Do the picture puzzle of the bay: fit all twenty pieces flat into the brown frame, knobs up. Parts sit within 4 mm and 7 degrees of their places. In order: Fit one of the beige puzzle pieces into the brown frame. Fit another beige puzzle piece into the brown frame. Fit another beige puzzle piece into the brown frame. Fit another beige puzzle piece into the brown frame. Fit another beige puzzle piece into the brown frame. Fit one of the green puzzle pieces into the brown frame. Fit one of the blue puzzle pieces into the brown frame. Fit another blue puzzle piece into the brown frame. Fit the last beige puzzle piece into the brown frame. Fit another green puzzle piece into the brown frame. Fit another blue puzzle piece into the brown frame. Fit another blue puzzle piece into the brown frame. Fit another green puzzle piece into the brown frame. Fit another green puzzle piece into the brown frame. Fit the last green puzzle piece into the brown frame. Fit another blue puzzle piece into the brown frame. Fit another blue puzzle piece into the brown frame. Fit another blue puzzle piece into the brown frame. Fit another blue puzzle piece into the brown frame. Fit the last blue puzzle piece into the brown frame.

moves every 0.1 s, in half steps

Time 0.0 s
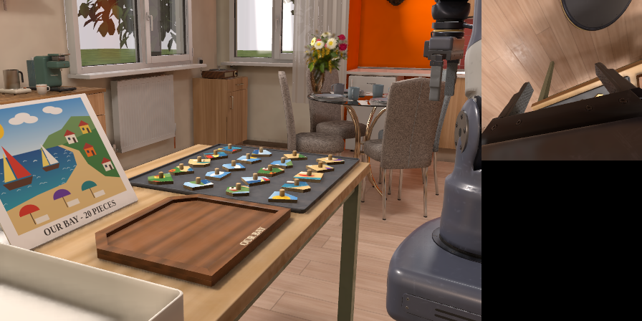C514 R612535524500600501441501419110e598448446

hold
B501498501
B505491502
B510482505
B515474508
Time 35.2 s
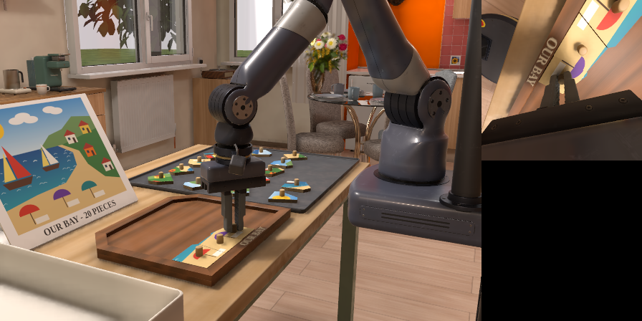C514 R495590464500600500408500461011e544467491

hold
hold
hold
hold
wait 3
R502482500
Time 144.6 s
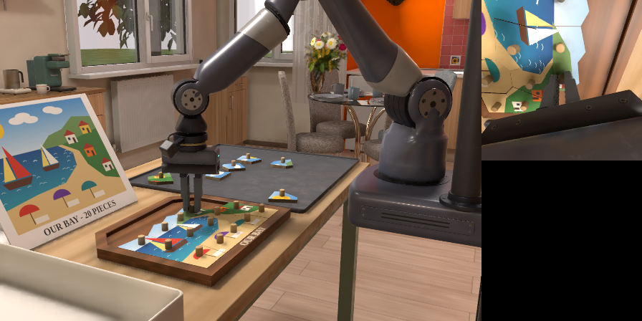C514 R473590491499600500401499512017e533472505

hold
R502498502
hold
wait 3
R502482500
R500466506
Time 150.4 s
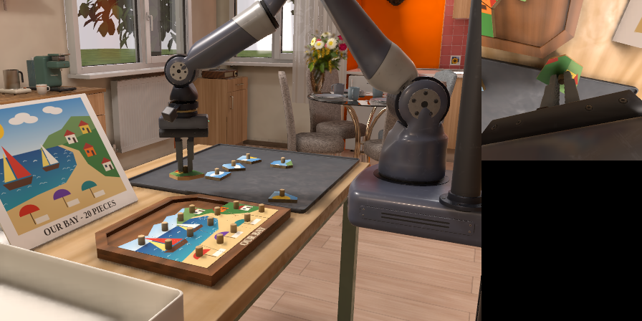C514 R466579530500600500400500496011e534470524

R565500397500454500500
R563504403498456500500
R550516422498466498500
R535528448498478498500
R519534473498488500500
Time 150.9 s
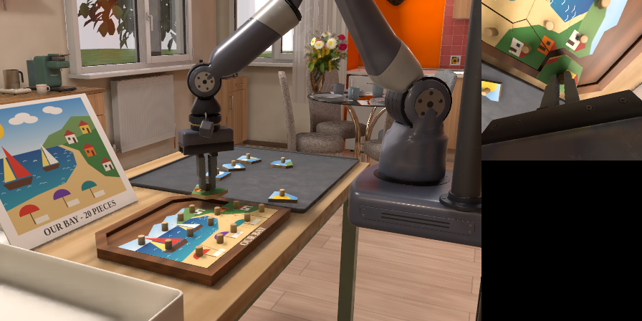C514 R480583507500600500408501462011e540465513

R508528492
R502514500
hold
hold
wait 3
R500498504
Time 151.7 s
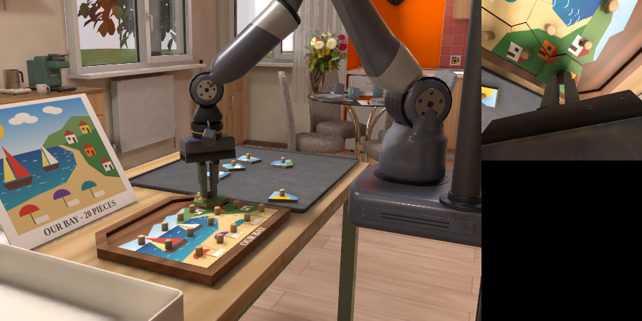C514 R481587505500600500408500460011e539466512

hold
hold
hold
R502500500502500500500
R502502500
R502506500502502500500
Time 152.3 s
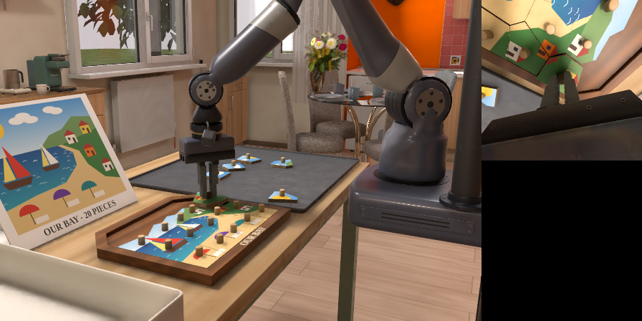C514 R481587505500600501408500460011e538467512

R502508502
R502508502
R504508502
R504506502
R504504502
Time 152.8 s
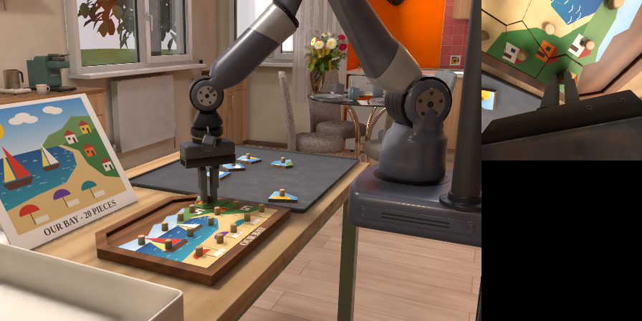C514 R481590506500600501408501461011e537468512

hold
hold
R504500500
hold
R504500502500500498519
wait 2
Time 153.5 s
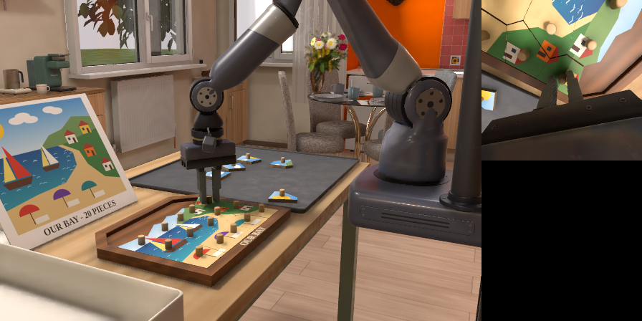C514 R482590506501600501408501461023e537468512

hold
hold
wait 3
R502484500
R506468502500502502500
R533458516500520502500
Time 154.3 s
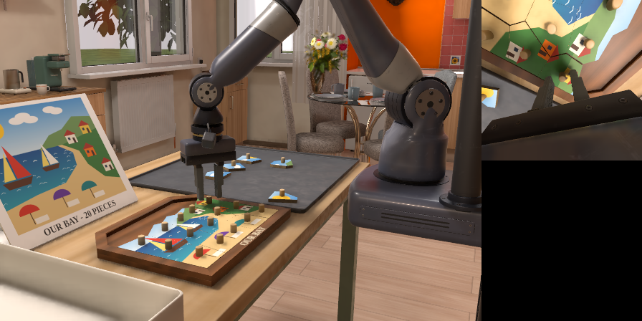C514 R482587506500600501408501461030e539466512

R566462531500540500500
R594476543500558500500
R610492550500568500500
R616498552500572500500
R610500550500568500500
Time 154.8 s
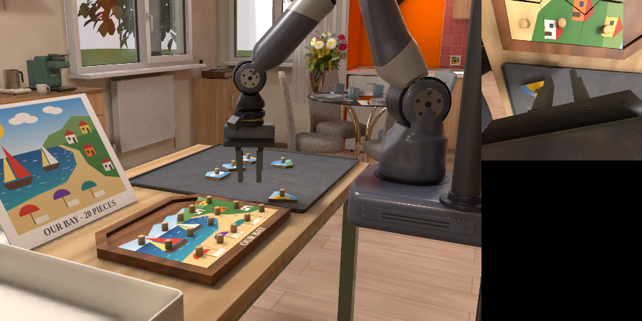C514 R507582517500600500401500515030e556455518

R594508541500558500500
R574518532500546500500
R541522518500526500500
R518522509500510500500
R506514504
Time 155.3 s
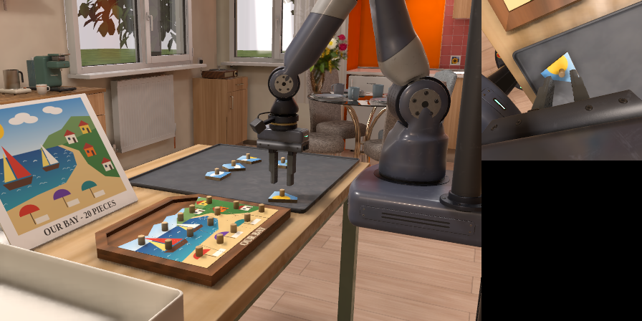C514 R523586524499600500413500549030e562452521

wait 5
R500500500
hold
R500500500
hold
hold
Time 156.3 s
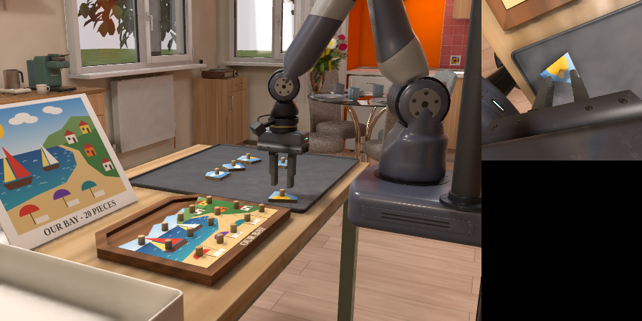C514 R523587524500600500413500549030e561453522

R500506500
R500514500
R502518500
R502518500
R502514502
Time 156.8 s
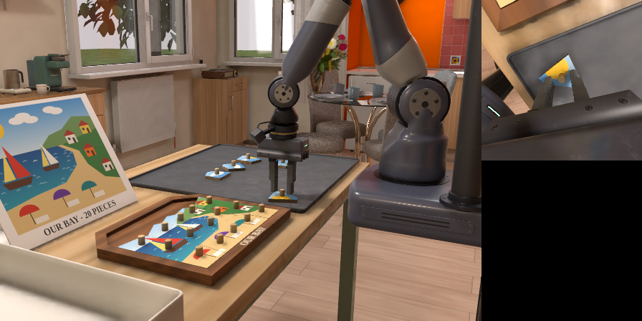C514 R523591524500600500413500549030e556455522

R500508502
hold
hold
R502500500500500500470
hold
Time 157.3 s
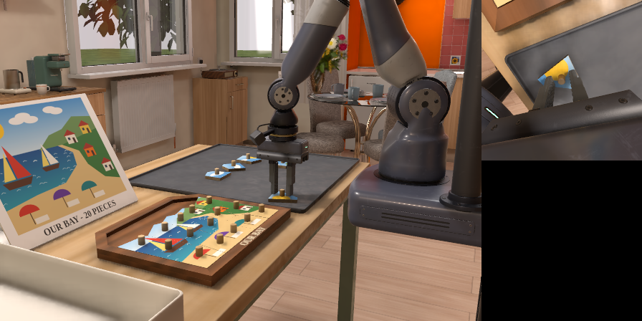C514 R523592524500600500413500549023e555455522

hold
hold
hold
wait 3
R502482502
R498464498500498500500
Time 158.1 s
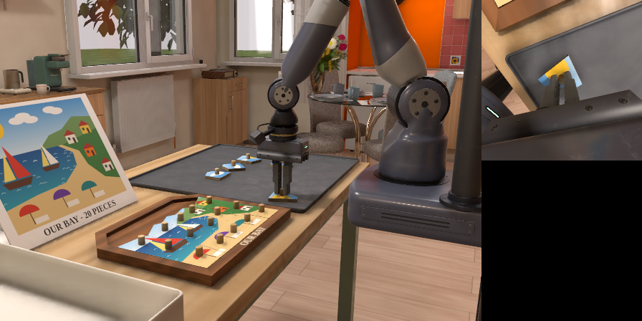C514 R523591524500600500413500549011e557455522

R481446483500480500500
R458440466500456500500
R435456447500432500500
R419478432498416500500
R412494425498410500500
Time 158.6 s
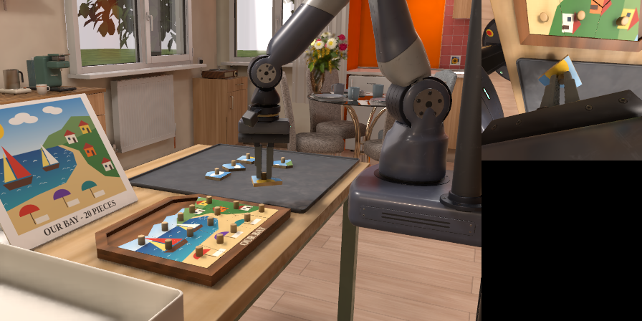C514 R509579513500600500400500502011e560453516

R412500427498408500500
R412502425498408500500
R410500425498408502500
R414498428498410502500
R414500428498408500500
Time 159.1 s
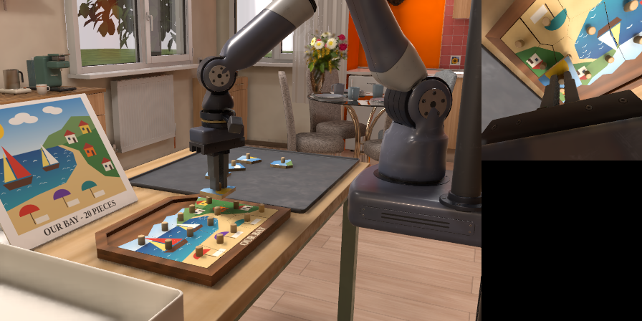C514 R485579492500600500434500425011e545462506

R412500425498406500500
R414500428498408502500
R412498427498408502500
R413500430498410502500
R414500428498408502500
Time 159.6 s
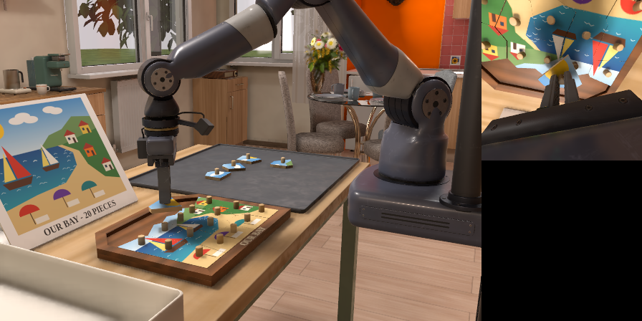C514 R460579472501600500517500401011e530479496

R419504432500414502500
R433516443500428502500
R450528459498448502500
R471530479498470502500
R492526494
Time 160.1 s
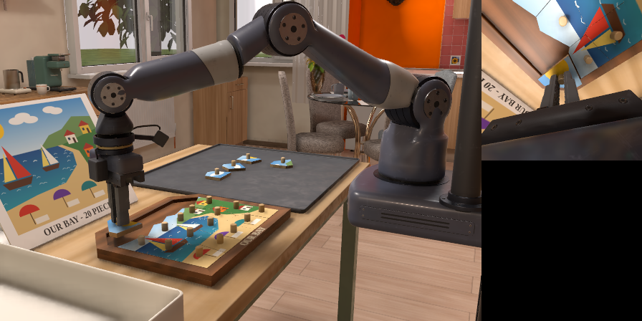C514 R444585458500600500568500427011e519500488

R502514500
hold
hold
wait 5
R504500500
R504502500502500502500
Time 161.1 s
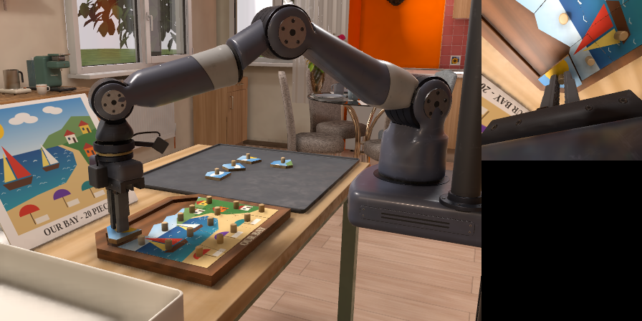C514 R444587458500600500568500427011e519500488

R502504502
R502506502
R502508502
R502508500
R500506498
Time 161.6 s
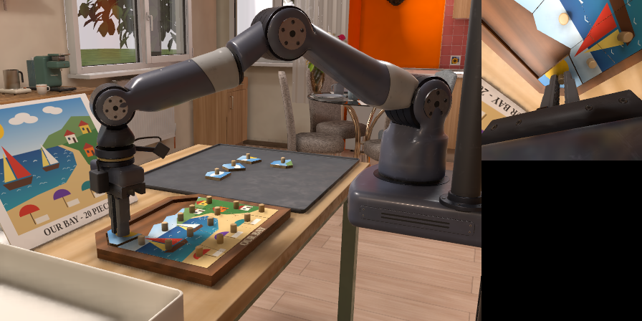C514 R444589458499600501568501427011e518501487

R500504498
hold
hold
R502500500500500500519
hold
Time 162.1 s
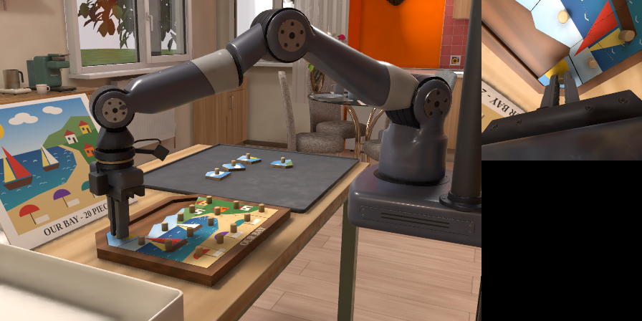C514 R444590458499600500568501427015e518502487

hold
R502496502
hold
hold
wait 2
R502482500
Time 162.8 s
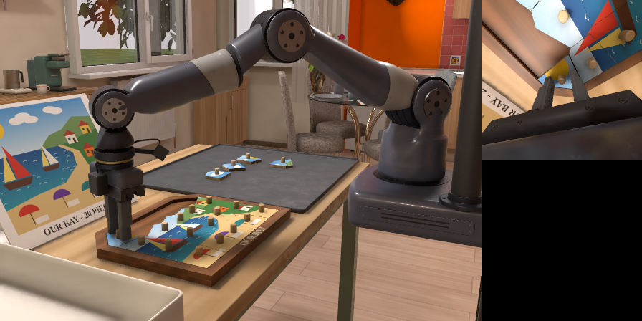C514 R444590458499600501568501427030e518502487

R504466506
R516460533500498500500
R529464566500496500500
R537474594498494500500
R544488612500494500500
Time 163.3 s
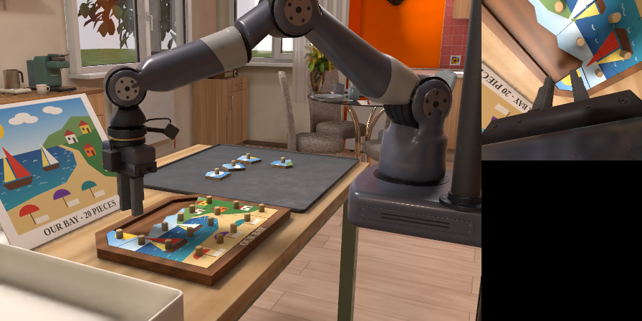C514 R449582470499600500571501429030e523488495

R548498619500492500500
R548498617500492500500
R548498617500492500500
R548498619500492498500
R546498616500492498500
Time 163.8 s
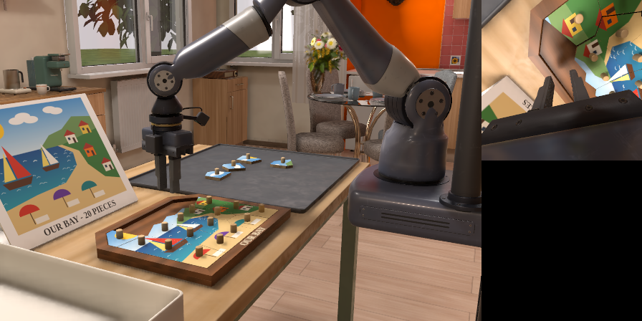C514 R460582500499600500575501434030e530474511

R546498616502492500500
R548498617502494500500
R548498615500494500500
R548498619500492498500
R546498618502492498500
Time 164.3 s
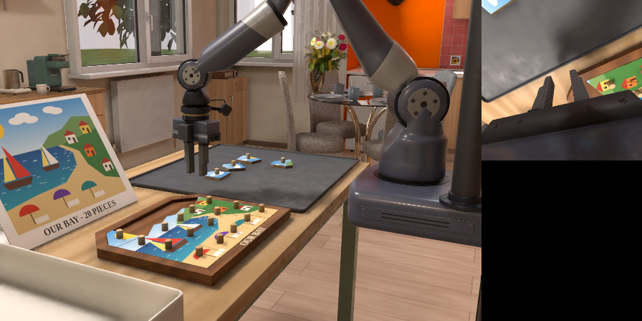C514 R473582532499600499580500440030e538467527

R546498618502492500500
R548498619500492500500
R548498619500492500500
R546500614500492500500
R546498616502492500500
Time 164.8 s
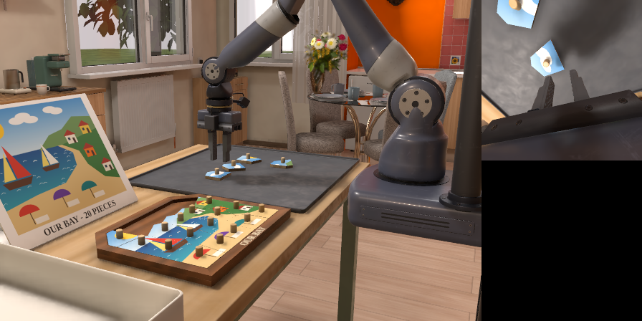C514 R485582565499600499584500446030e544466543

R546498618502494500500
R546500616500494500500
R546500616500492498500
R546498614502492498500
R543500606502492500500
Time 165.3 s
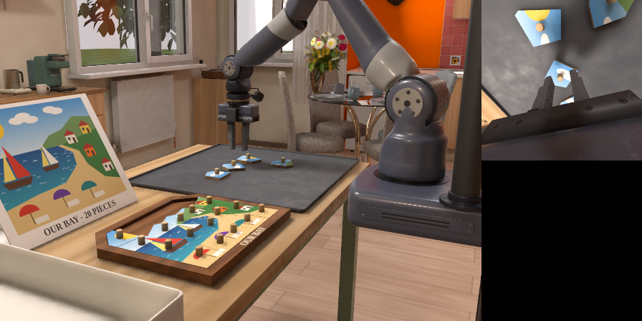C514 R499582600500600499588500453030e549470558

R536508588
R527516567500496500500
R518522541
R509522518
R502512504
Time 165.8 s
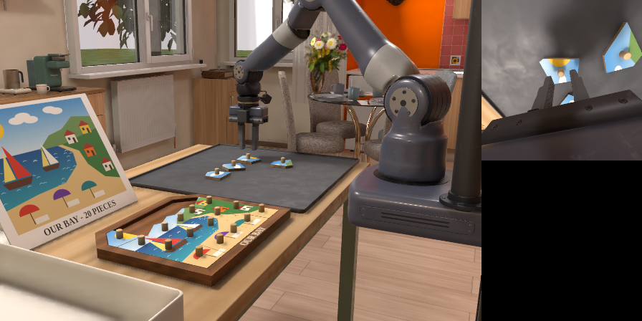C514 R505586616500600499590500456030e551475568

hold
R502500498
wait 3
R500498498
hold
R500498498
hold
hold
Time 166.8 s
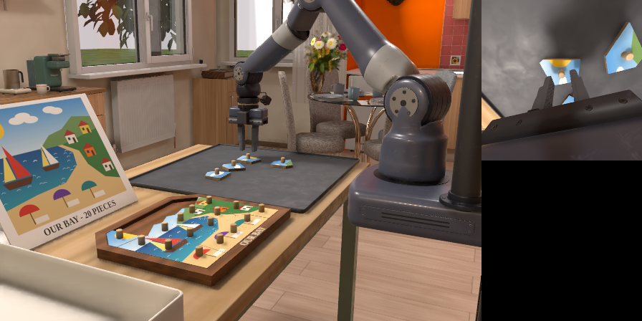C514 R505587616500600500590500456030e550476568

R500506498
R500514500
R502518500
R502518500
R502514498
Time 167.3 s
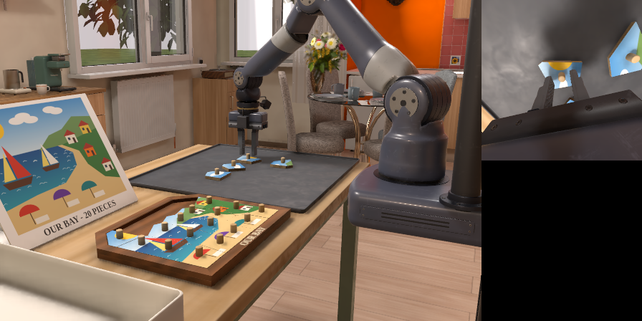C514 R505590616500600500590500456030e549477569

R502508498
hold
R500500500
R500500500502500500470
hold
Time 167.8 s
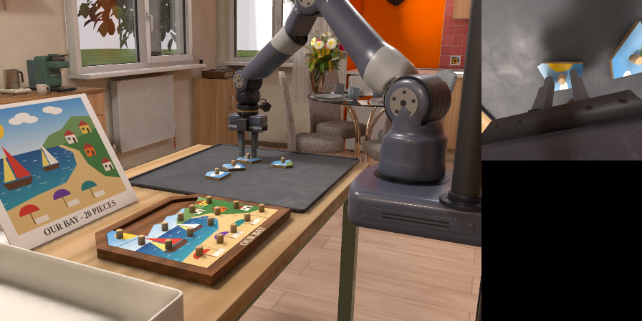C514 R505592616500600500590500456026e549478570

hold
hold
hold
hold
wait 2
R502482498
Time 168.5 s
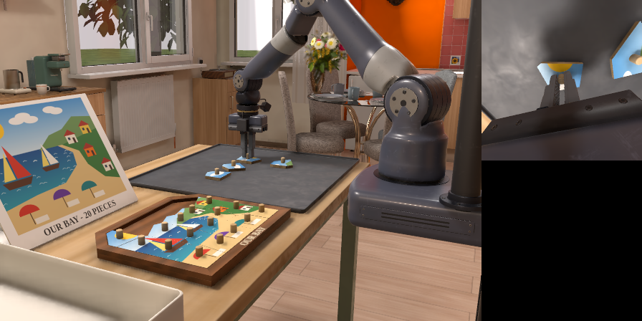C514 R505592616500600500590500456011e549478570

R500462494500502500500
R491444474500514500500
R481438447500528500500
R470456414500546500500
R462480390498560500500
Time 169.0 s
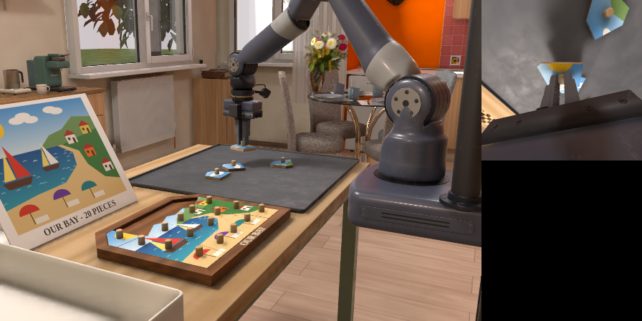C514 R501580605500600501579500438011e551469560

R454492378498566500500
R454496378500568500500
R456498380500568500500
R454500378500568500500
R454500380500566500500
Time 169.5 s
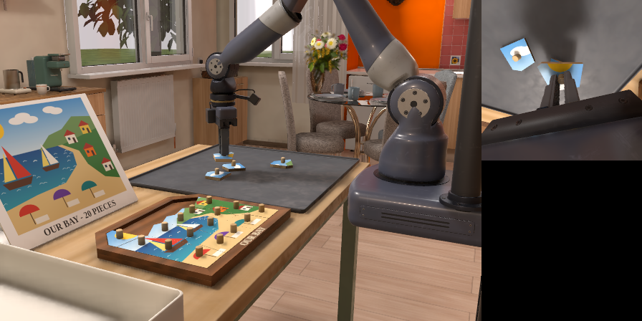C514 R486579568500600501520501402011e545465543

R454498378500568500500
R456498380498568500500
R454500380498568502500
R456500382500566502500
R456498380500566500500
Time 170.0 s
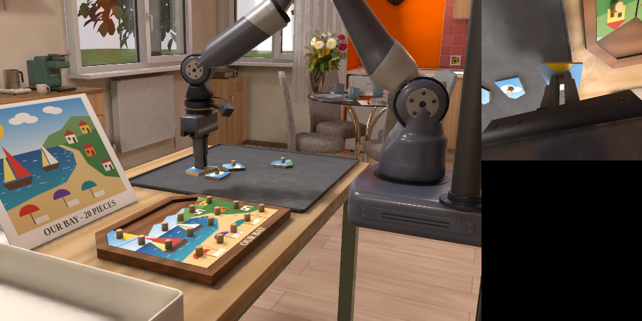C514 R474579534500600501458501409011e539466528

R454498378500568500500
R454498380500568500500
R456500380500568502500
R456500382500566502500
R454498382498566502500
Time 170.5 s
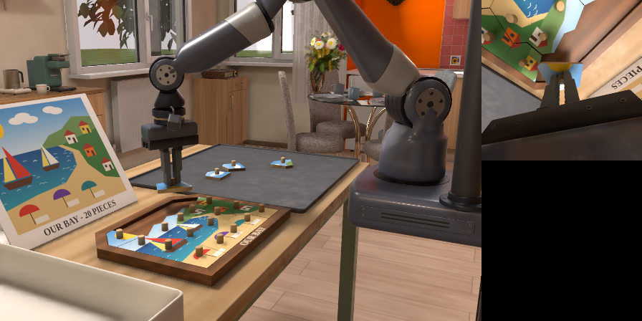C514 R461579500501600501412501453011e531473511

R454498382498568502500
R456500382500568500500
R460504388500564500500
R467516410500552502500
R477528437500536502500
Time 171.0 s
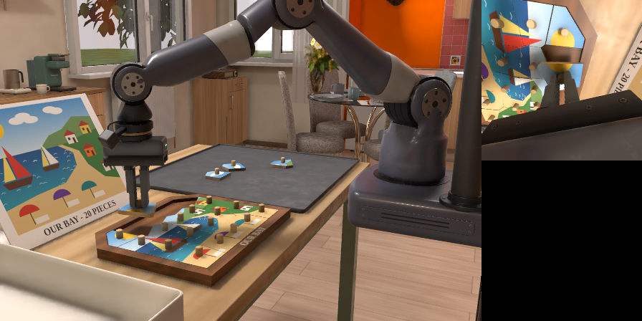C514 R449582471500600501400500507011e523487496

R488530467498520502500
R497526490
R500514500
R502506502
hold
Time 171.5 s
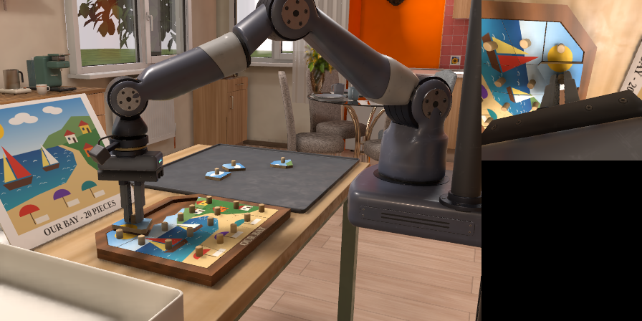C514 R448587469500600500401500512011e521492493

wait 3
R504496502
hold
hold
R502498502
hold
hold
R502500500
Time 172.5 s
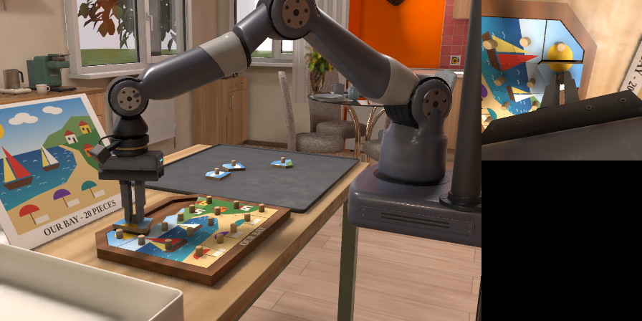C514 R448587469500600500401500512011e521492494

R502502500500500502500
R502506500
R502506502
R502508500
R502508500
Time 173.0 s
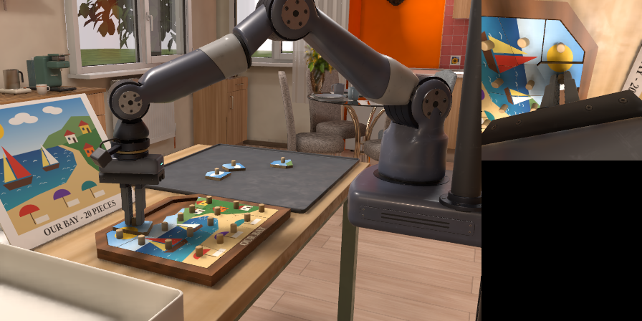C514 R448588469499600500401499512011e521492493

R502506498
R502504498
hold
hold
R502498502500500500519
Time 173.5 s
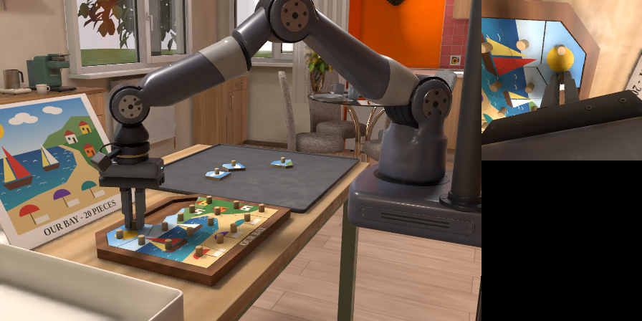C514 R448590468499600500401499512011e520493493

hold
hold
R502498500
hold
hold
hold
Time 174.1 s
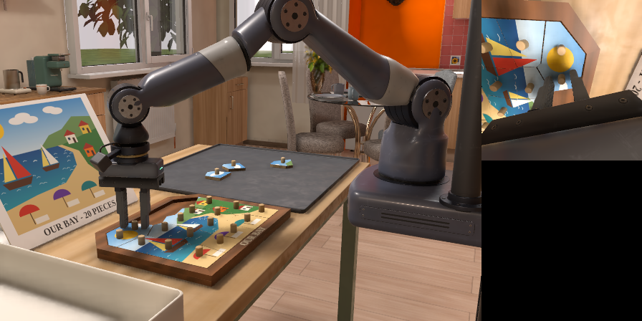C514 R448590468499600500401499512030e520493493

R502484502
R504468506500502502500
R512460531500512502500
R521462559500522500500
R532474588500534498500
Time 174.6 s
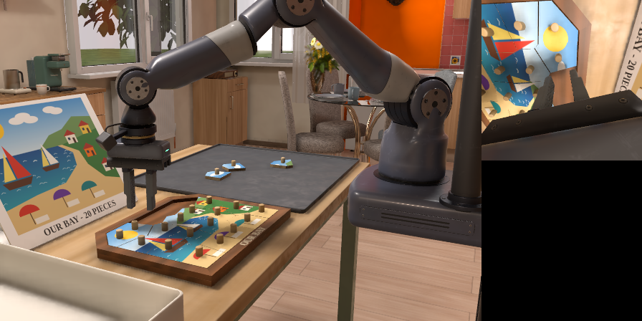C514 R451582477499600500403499524030e524486497

R539488608500542500500
R540496616500544500500
R540498616500544498500
R540498614500544498500
R542498616500544500500
